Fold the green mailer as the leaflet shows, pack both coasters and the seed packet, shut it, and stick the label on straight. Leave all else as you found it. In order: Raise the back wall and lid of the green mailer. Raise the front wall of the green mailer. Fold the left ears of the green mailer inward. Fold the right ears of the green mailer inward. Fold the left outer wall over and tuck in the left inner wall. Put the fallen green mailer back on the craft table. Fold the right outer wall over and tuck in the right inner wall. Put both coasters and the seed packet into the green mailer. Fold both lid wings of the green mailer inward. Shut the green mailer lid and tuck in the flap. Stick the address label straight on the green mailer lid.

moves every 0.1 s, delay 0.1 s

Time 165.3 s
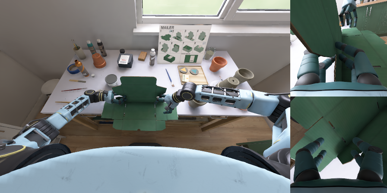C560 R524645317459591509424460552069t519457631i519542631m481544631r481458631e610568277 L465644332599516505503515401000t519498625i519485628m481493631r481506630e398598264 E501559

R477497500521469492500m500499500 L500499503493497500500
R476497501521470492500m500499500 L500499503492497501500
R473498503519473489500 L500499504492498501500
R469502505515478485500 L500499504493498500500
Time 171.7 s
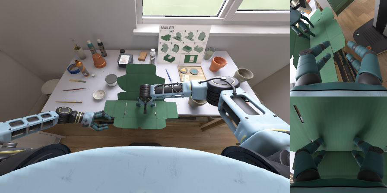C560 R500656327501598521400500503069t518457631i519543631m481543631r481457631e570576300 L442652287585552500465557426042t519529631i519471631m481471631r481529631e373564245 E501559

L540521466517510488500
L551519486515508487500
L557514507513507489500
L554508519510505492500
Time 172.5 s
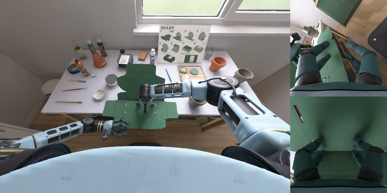C560 R500656327501598521400500503069t519457631i519543631m481543631r481457631e569576300 L468660284594534499470580448042t519529631i519471631m481471631r481529631e382586245 E501559

hold
hold
Rt500501501 L500500501
L500501502
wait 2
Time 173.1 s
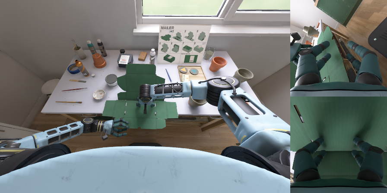C560 R500656327501598521400500503069t519457631i519543631m481543631r481457631e570576300 L468660284594534499470580448042t519529631i519471631m481471631r481529631e382586245 E501559

Ri500508501
Ri500508500
hold
Rt500501500 L500499502
L500493506
L501485510498501501500t499495500i500506500m500506500r500494500
Ri500508500 L502478511490498504500t500498500i500504499m500504499r500497500
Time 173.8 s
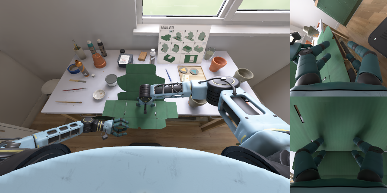C560 R500656327500598521400500503069t519457631i519543631m481543631r481457631e570576300 L468658285594534499470580448041t519529631i519471631m481471631r481529631e382585246 E501559

L502473510482494507500t500491498i500514496m500515496r500486497
L503474512477490509500
Rt500501501 L503477513475488510500t500491498i500513497m500513497r500485496
L503480515474487510500t500493499i500511498m500510498r500484496
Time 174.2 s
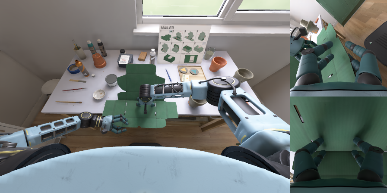C560 R500656327500598521400500503070t519457631i519543631m481543631r481457631e570576300 L469650289591542498469563429021t519520629i519483628m481484628r481524630e378577249 E501559

L502482516475487510500t500493499i500510498m500509498r500482495
L501485518475486509500t500493498i500509497m500509497r500482494
L501488521476485510500t500492498i500509497m500509497r500481493
Ri500509501 L501490523476484510500t500506503i500489505m500489505r500502502
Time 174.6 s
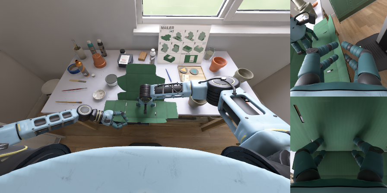C560 R500656327501598521400500503070t519457631i519543631m481543631r481457631e570576300 L469644294585552498477534409001t519511627i519494626m481495626r481515629e377572253 E501559

L501492526477484511500m500486506r500506503
L501494528481485512500m500486505r500507503
Ri500509500 L502498530485488513500
L503502531492492514500r500495500
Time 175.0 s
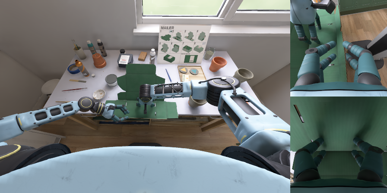C560 R500656327500598521400500503069t519457631i519543631m481543631r481457631e570576300 L469642303577563497492506400018t519518631i519484631m481484631r481525633e378572259 E501559

L504506531497496515500r500492498e512504527
L504511530500498515500r500490497e514506527
L504516528501499515500r500488497
Rt499500501 L503522523501500513500r500488497
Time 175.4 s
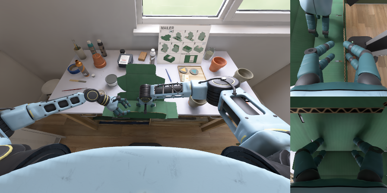C560 R500656327500598521400500503069t519457631i519543631m481543631r481457631e569576300 L470644313565576498497499400020t519518631i519483631m481482631r481524632e383575268 E501559

L502523518501500510500r500488497
L501517512501500507500r500489497
L499513508t500506500i500493500m500494500r500492498
L497505506
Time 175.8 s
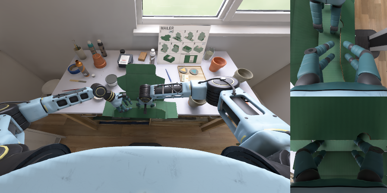C560 R500657328501598522400500503071t518458631i519545631m481543631r481457631e569576301 L471649319556583497497498400020t519518631i519482631m481482631r481526631e387577274 E501559

Rt501499501i500506500 L495496506
Rt501498501i500505500 L493487506i500498500r500488498
L492480506503502499500r500486498
Rt501498500i500505500 L486472505504506501500r500486497
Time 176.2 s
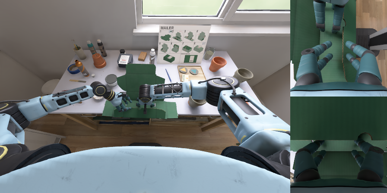C560 R500656326501598521400500502071t518457632i519545631m481543631r481457631e569576300 L469645319555583498498499400032t519524631i519476631m481476631r481526631e385575272 E501559

Rt501499500i500505500 L478469504506511503500
Ri500505500 L471478503510520506500r500494498
L468492502514529508500r500505501
L467501501517534510500r500508502
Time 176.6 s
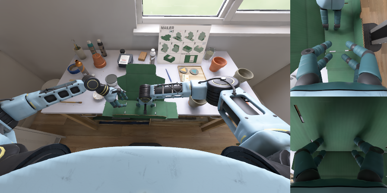C560 R500656326501598521400500502071t518457631i519544631m481543631r481457631e569576300 L461636321551586497481508402032t519524631i519476631m481476631r481515629e382569269 E501559

Ri500504501 L467505502517535511500r500508502
L468506502517535511500r500505501
L470508502516536511500
Ri500504501 L474512504514537510500r500502500
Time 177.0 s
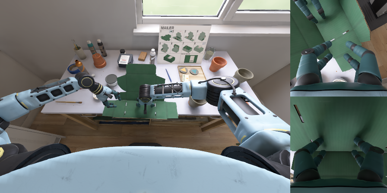C560 R500656326500598521400500502071t519456631i519544631m481543631r481457631e569576300 L449638321538593498440522423032t519524631i519476631m481476631r481523631e380567267 E501559

L479517507511537510500e504500508
Rt501500501 L483520509510537510500
Ri500503501 L484521510510538510500
L484521510510538510500
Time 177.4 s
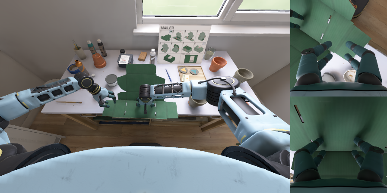C560 R500656326500598521400500502071t519456631i519544631m481543631r481457631e569576299 L441644324525597497410522463032t519524631i519476631m481476631r481524631e382568269 E501559

L485520508509535510500
L490514506506524507500
Rt501501500 L496506503503512504500
Ri500503501
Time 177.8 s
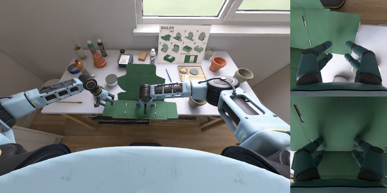C560 R500656326500598521400500501071t519456631i519544631m481543631r481457631e569576299 L435651326514599499401514502032t519524631i519476631m481476631r481524631e383570271 E501559

L501500500
R502511500t500501501
Ri500502501
hold
hold
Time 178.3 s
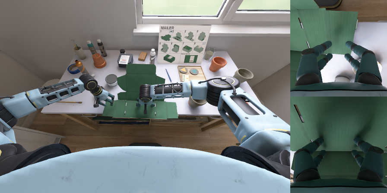C560 R500656326500598521400500502071t518457631i519544631m481543631r481457631e570576299 L435651326514599499401514503032t519524631i519476631m481476631r481524631e383570271 E501559

L501500500
Ri500501501
L501500500
Rt501502501
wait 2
R503494499502502500500t501491500i500512500m500510500r500490500 L500498503495490493500
R506479498501505501500t501489500i500514500 L498496506490480487500
R511475497497512505500t500488500m500508500 L497494507487474483500
